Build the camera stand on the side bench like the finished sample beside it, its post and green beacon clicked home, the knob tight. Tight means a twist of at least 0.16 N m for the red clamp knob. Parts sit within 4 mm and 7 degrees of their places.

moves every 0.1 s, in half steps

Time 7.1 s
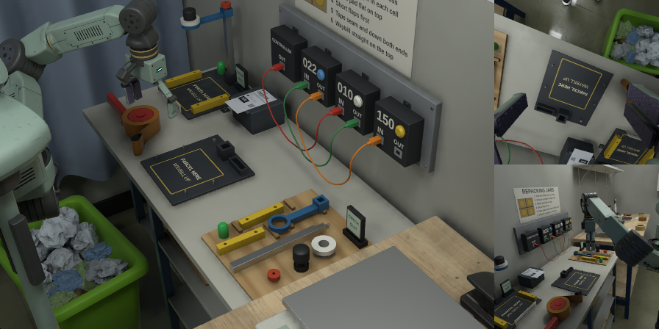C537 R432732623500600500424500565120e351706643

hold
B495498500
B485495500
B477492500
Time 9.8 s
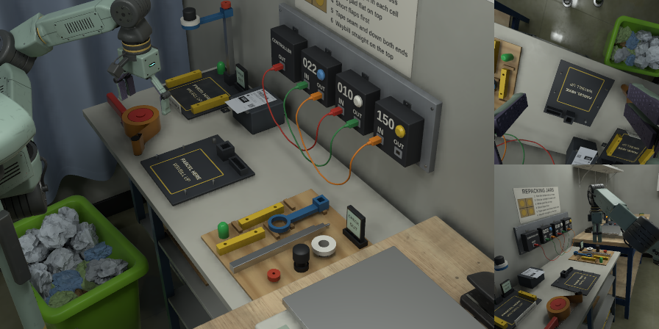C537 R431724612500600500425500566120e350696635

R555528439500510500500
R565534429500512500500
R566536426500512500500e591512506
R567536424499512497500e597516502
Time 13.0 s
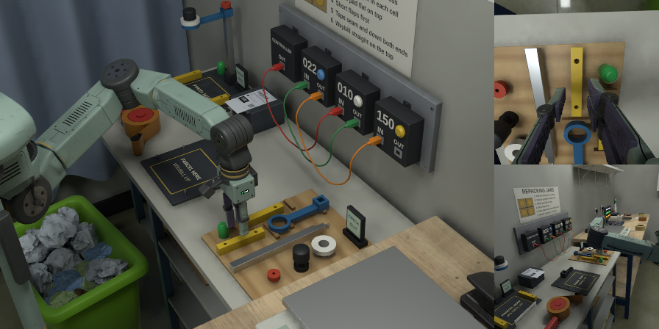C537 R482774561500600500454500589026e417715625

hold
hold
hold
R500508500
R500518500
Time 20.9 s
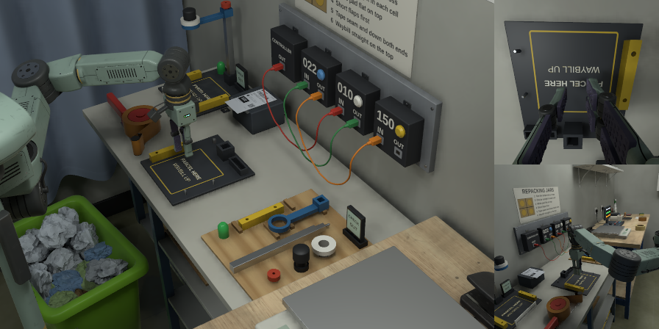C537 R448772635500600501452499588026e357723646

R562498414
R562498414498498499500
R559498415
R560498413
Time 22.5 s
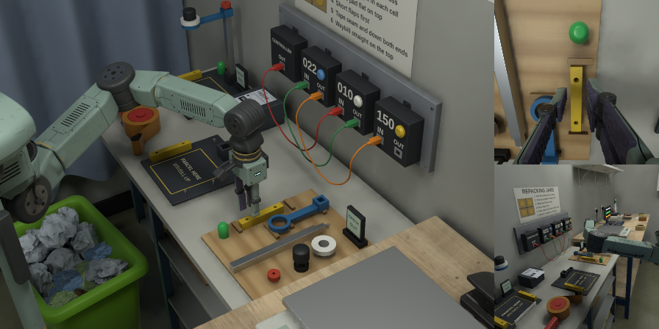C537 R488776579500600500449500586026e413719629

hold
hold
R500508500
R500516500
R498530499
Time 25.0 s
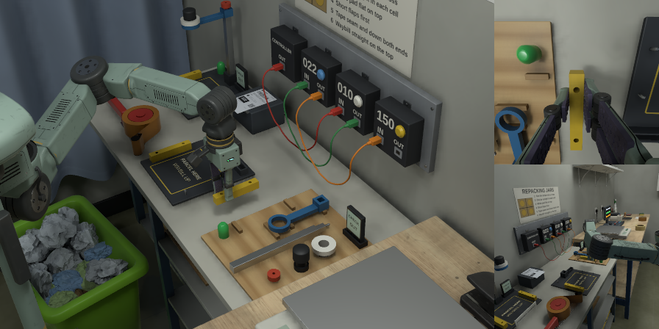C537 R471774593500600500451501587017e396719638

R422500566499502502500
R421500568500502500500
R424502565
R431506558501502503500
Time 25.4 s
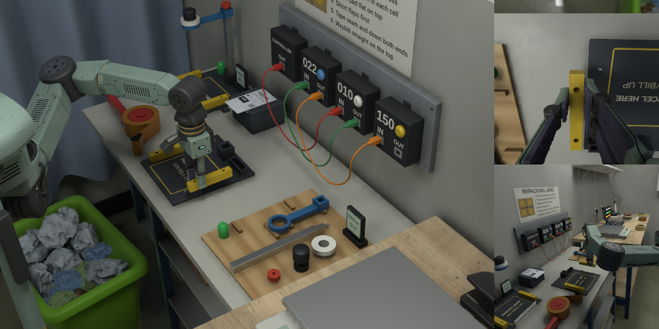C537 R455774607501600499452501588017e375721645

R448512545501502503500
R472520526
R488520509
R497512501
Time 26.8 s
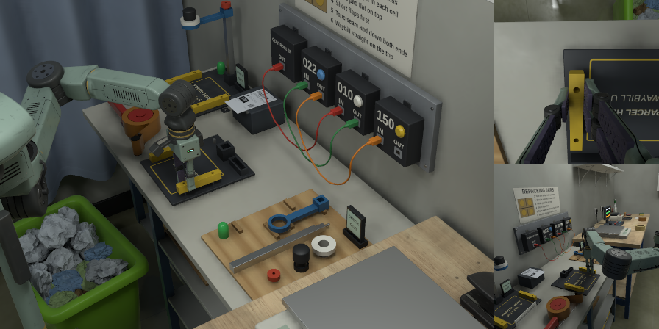C537 R449781612500600500453500588017e366725646

R500512500
R500512500
R500510500
R500510500
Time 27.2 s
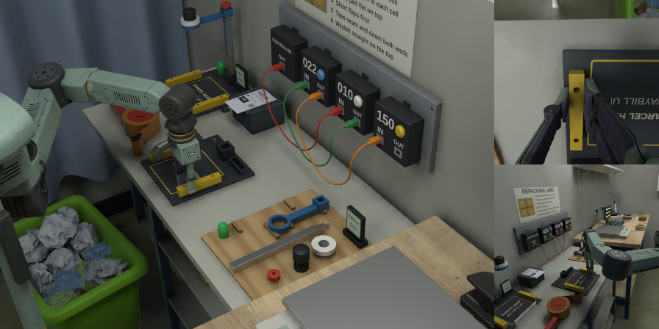C537 R449783612500600500453500588017e366726646

R500510500
R500508500
hold
hold
R500500500
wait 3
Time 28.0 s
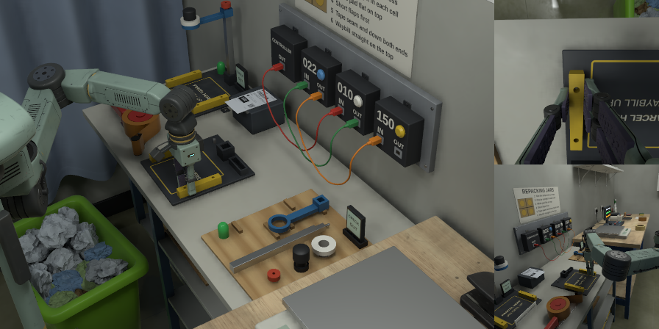C537 R449784612500600500453500588017e366727646

R500500500500500500510
R500500500500500500509
hold
hold
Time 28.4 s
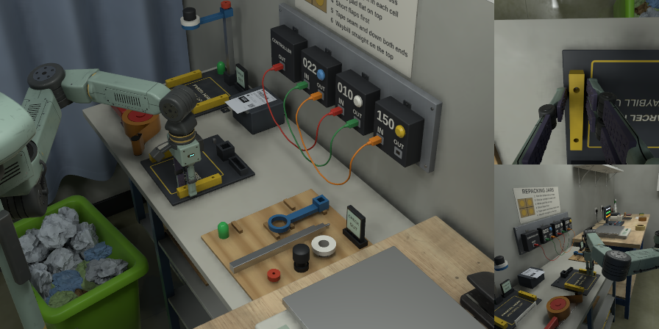C537 R449784612500600500453500588026e366727646

R500496500
R500486500
R505470493500496500500
R513450475500488500500
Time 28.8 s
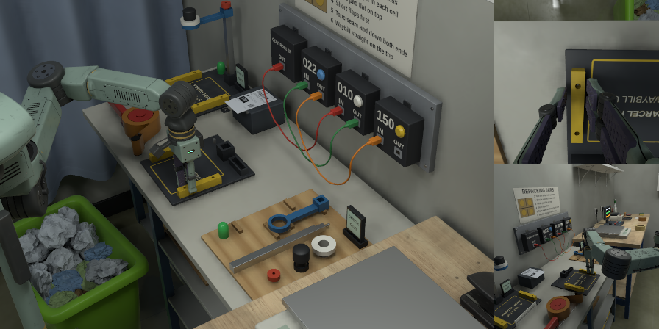C537 R450780611500600500451500587026e366725646

R525442454500478500512
R536452432500468500500
R544468416500460500500
R546482410500458500500
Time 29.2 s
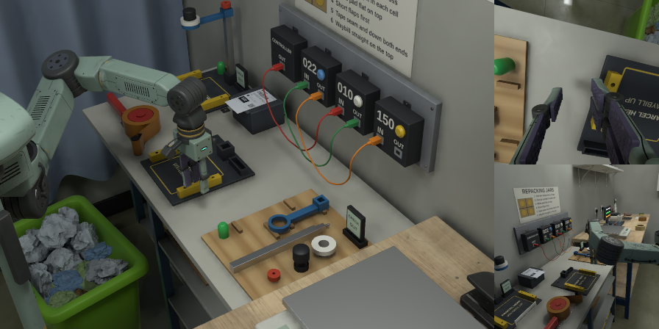C537 R458770596500600500432500573038e378716643

R547488406498456499500
R547490408498456499500
R545492414500458500500
R542498422500462500500e577504468
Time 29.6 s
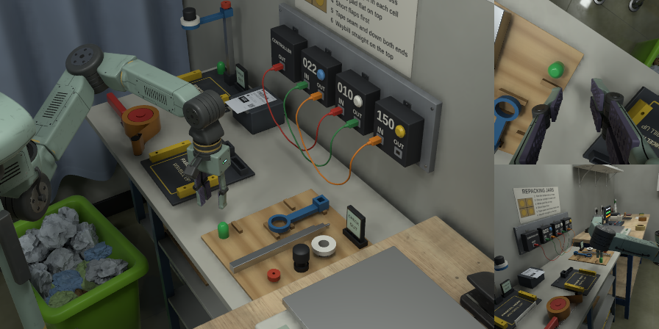C537 R468768577499600501412499548038e396709635

R533508435498468499500e564520476
R520522462498482499500e538520488
R507524487499494497500e514512496
R501514498
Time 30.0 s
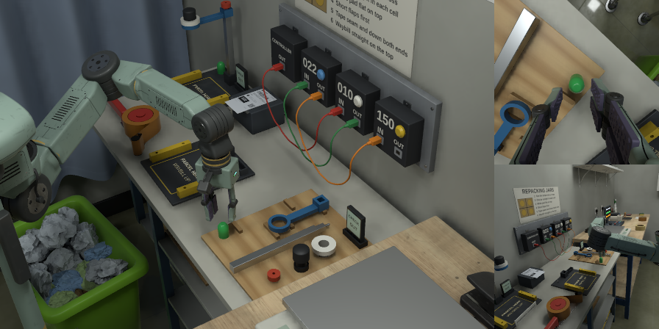C537 R471772570500600500407500538038e406713632

hold
R500500500500500500500
hold
R500502500
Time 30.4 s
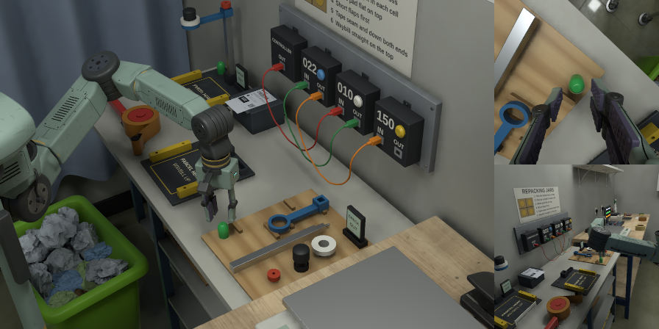C537 R471773570500600500407500538039e405713632

R499508502
R499518502
R500530500
R500538500
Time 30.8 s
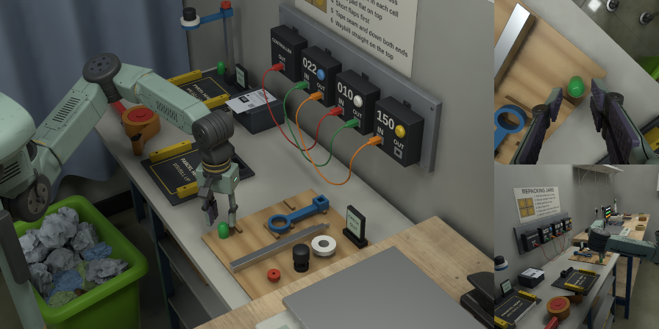C537 R471777570500600500407500538038e406715632

R500542500
R500538500
R501526498
R500516500500500500476
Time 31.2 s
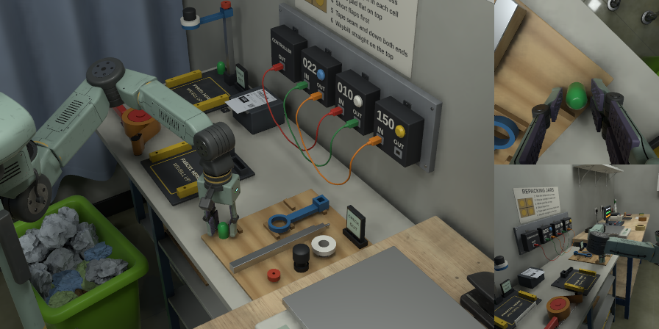C537 R471784570500600500407500538038e407718633

hold
hold
hold
hold
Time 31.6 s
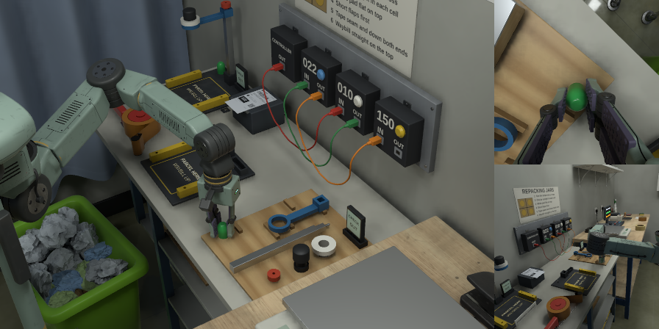C537 R471785570500600500407500538024e407719633

hold
hold
hold
R500494500
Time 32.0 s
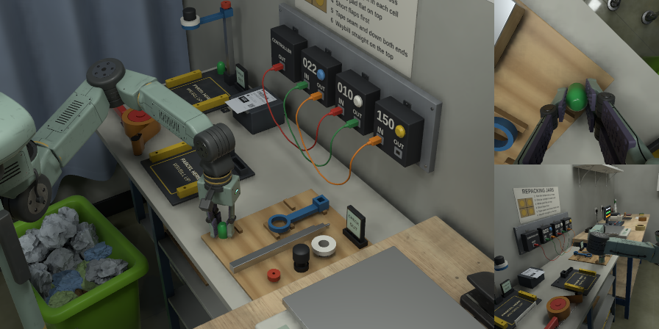C537 R471785570500600500407500538024e407719633

R499480502500498500500
R499466515500492500500
R497454544500480500500
R493452574500468500500
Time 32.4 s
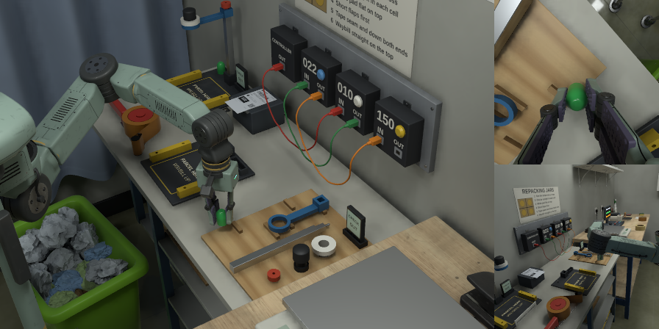C537 R471778574500600500405500531024e403715634

R493464593500460500500
R493480604500454500500
R494490608502452501500
R492494607501454503500
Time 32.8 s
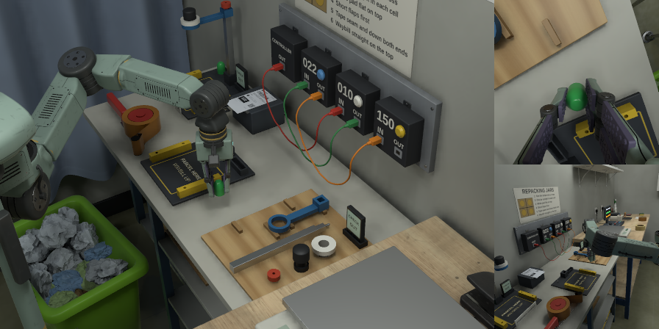C537 R469773596500600500400500499024e390713639

R493494606500454500500
R492494607500452500500
R492492607502452501500
R493494606502454501500
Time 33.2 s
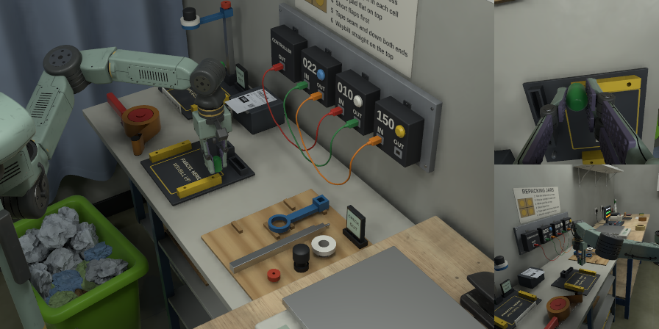C537 R467771618500600499406500465024e380712641

R494494608502454501500
R493494610500452500500
R493494610503452499500
R493494606503452499500
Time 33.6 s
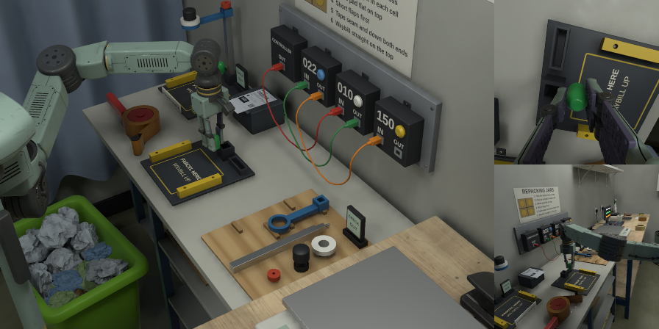C537 R465770644500600500427500432024e375712642

R492492607502452501500
R494502602500456500500
R494526589502462501500
R497544564503472499500
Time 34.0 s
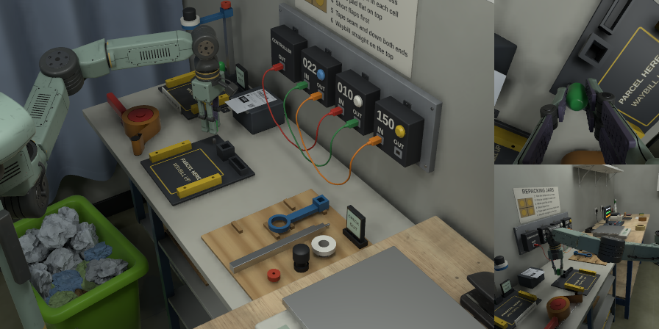C537 R464773664499600499451499413024e376714643

R500544532503486499500
R501532509
R501518498
hold
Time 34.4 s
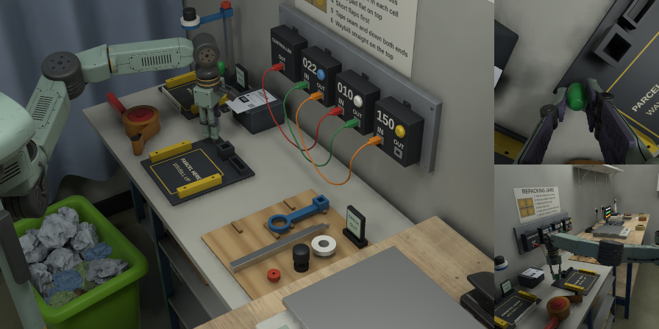C537 R464778667500600500454500411024e376718644

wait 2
R500500500
R498504499
R496506499
R498510499
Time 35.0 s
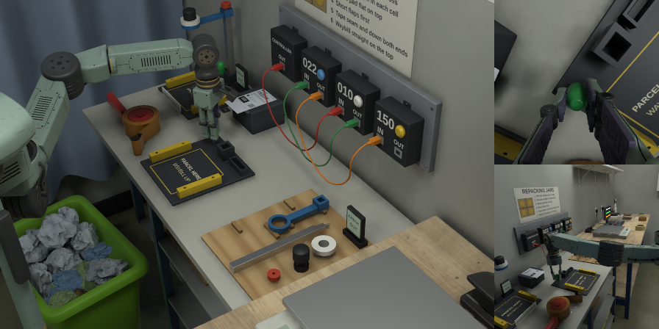C537 R463779667500600500454500411024e376718644

R500510500
R500512500
R500512500
R500512500
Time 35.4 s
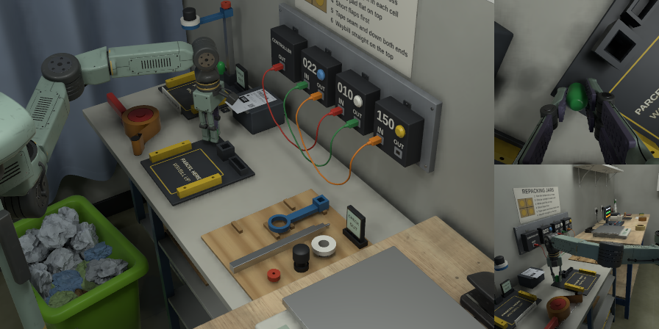C537 R463781667500600500454500411024e376719644

R500510500
R500510500
R500510500
R500510500500498500500
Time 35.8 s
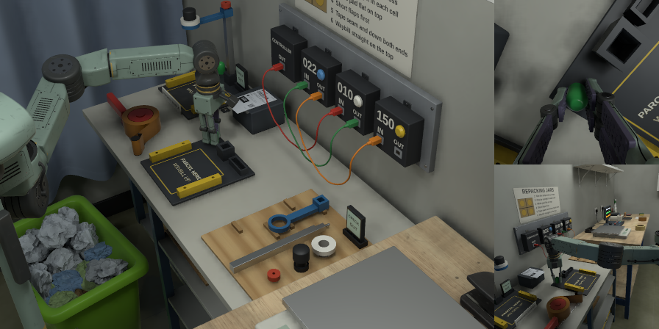C537 R463783667500600500454500411024e376720644

R500512500
R500514500500500500500
R500518500
R500524500
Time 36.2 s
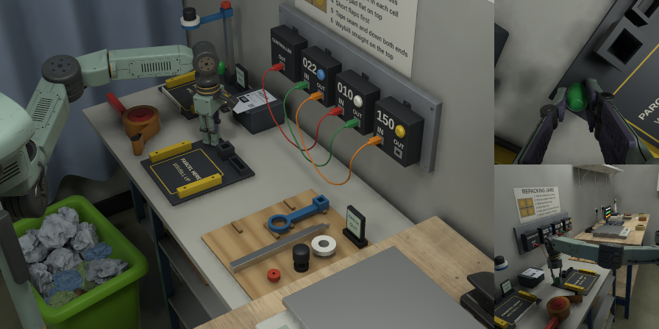C537 R463784667500600500455501411024e375720644

R500528500
R500530500
R500536500
R500540500
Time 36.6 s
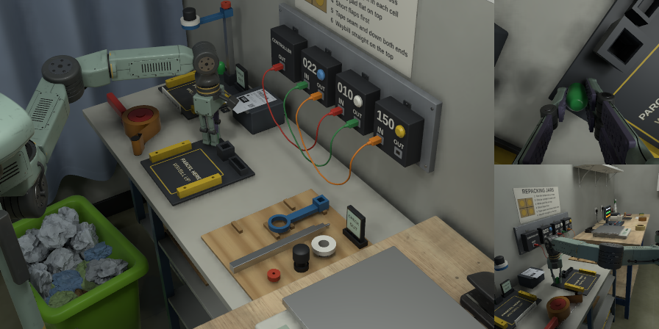C537 R463784667500600500455500411024e376721645

R500544500
R500550500
R500550500
hold
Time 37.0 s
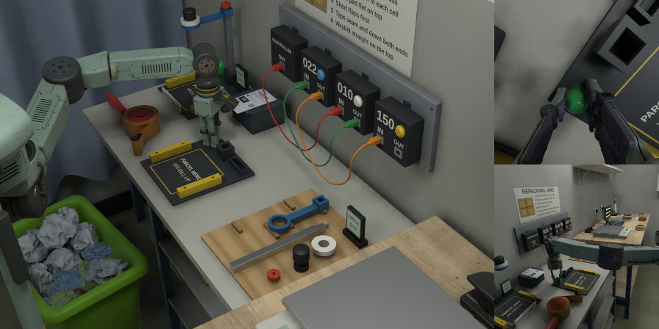C537 R463785667500600500455500411024e376722645

R501506503500500500500
hold
hold
hold
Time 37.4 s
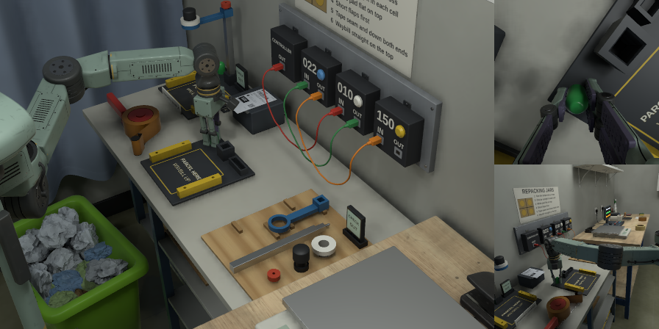C537 R463785667500600500455500411024e376721645

R502504501
hold
R500504500
R500498500
R500494500500500500500
hold
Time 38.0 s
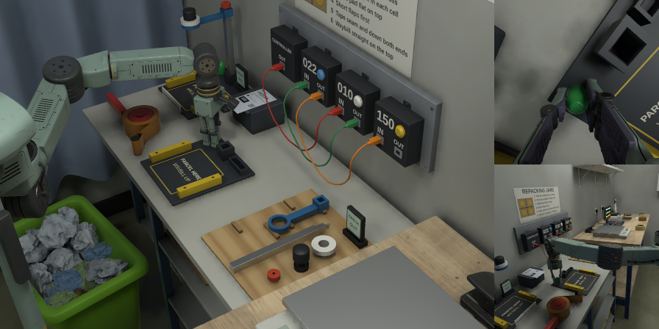C537 R463785667500600500455500411024e376721645

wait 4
R500498500
hold
hold
hold
R500500500
hold
hold
hold
R500500500500500500514
hold
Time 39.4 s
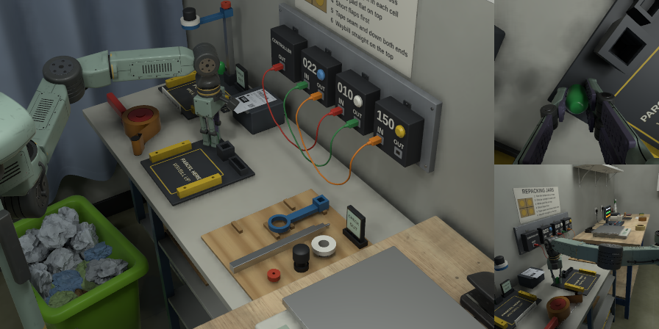C537 R463785667500600500455500411025e376721645

hold
hold
R500500500
R500484500
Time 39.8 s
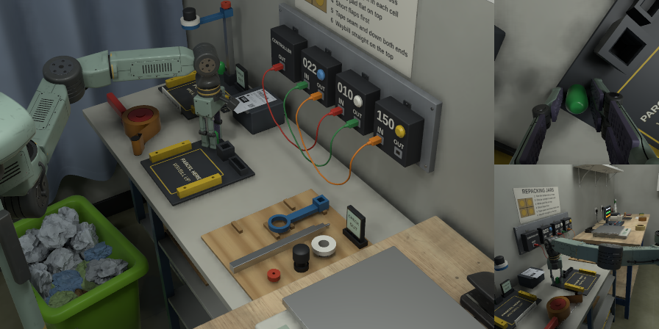C537 R463785667500600500455500411038e376721645

R500466500
R503442491500498500500
R506428477501494503489
R516436448502486505500
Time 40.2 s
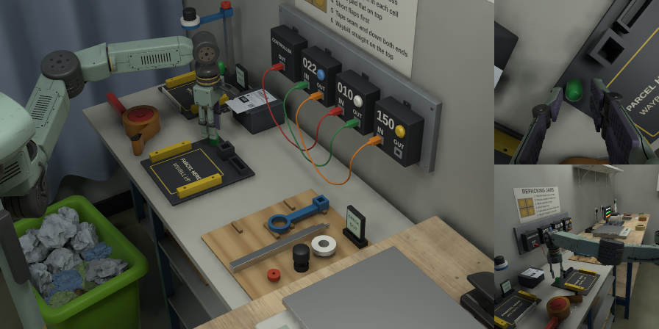C537 R464774664500600500456500410038e376715643

R525460417503480510500
R534480397504476512500
R532492395504474512500
R532496395502474511500
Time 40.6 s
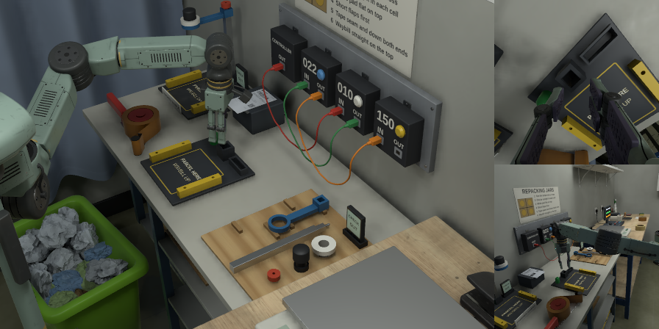C537 R469769648493600502470500405035e385709639

R532498397500474511500
R532500395500474511500
R532502397500474511500
R533500393500472511500
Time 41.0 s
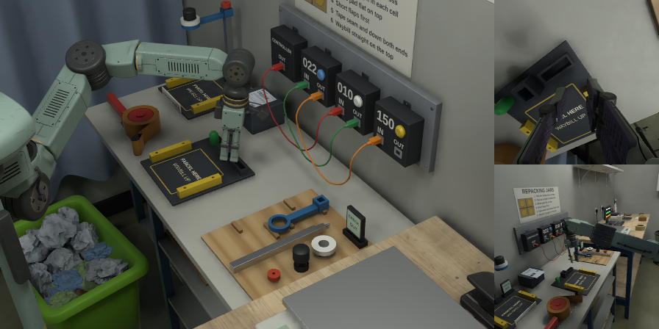C537 R477768623484599502491500400027e398706633

R533500393500472513500
R531500392500474513500
R532500395498474512500
R532500395499474510500
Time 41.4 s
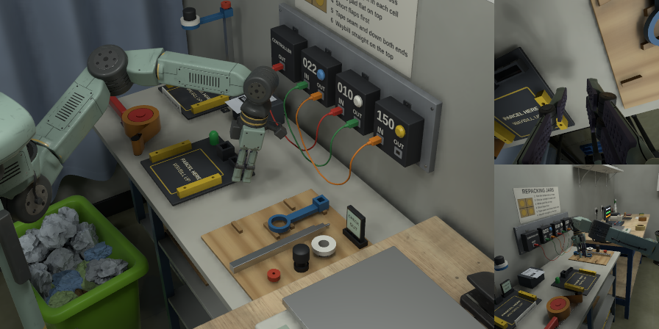C537 R484768601475597497510500401027e412706624

R532500395499474510500
R534500391496474511500
R533500393496472511500
R532500397496474511500
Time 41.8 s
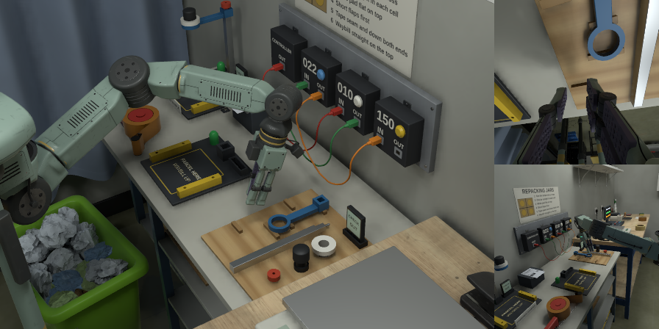C537 R492768578468594490530500405027e426709613

R532500395495474509500
R531504400495476509500
R529510406495476509500
R518520436496484505500
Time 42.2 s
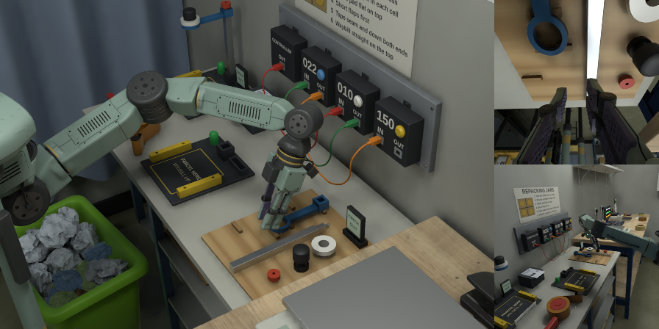C537 R498769557464591481546500411027e436713601

R509528469499492502500
R503522492
R501510498498500499500
hold
